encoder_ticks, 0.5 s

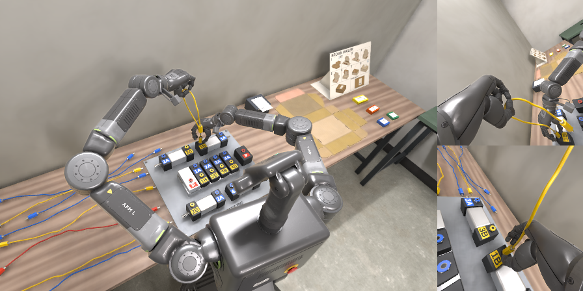R joints 91 26 -100 71 99 -38 -1, 615 -46 897, -3 12 -99, 72 69 6, 30, tips 15 24 125, 24 70 126, 6 70 126, -10 40 65, -22 40 58. L joints -56 144 79 81 135 -38 -23, 570 35 1238, 25 -41 -88, -44 75 -48, 0, tips 17 -44 106, 18 -59 108, 6 -45 63, -10 -43 56, -22 -42 51. Torso joints 276. Base. Camera -171 291 1863, 56 -32 -76, -39 -92 10
3085,2341,908,2850,3178,1610,2033,30,15,24,125,24,70,126,6,70,126,-10,40,65,-22,40,58,1415,3688,2942,2974,3584,1620,1784,0,17,-44,106,18,-59,108,6,-45,63,-10,-43,56,-22,-42,51,276,0,0,2048

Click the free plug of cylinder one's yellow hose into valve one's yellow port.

3107,2354,938,2838,3204,1564,2002,30,15,24,125,24,69,126,6,70,126,-10,40,65,-22,39,60,1416,3687,2942,2975,3584,1621,1785,0,18,-52,102,19,-52,105,6,-45,63,-10,-43,56,-21,-41,52,276,0,0,2048
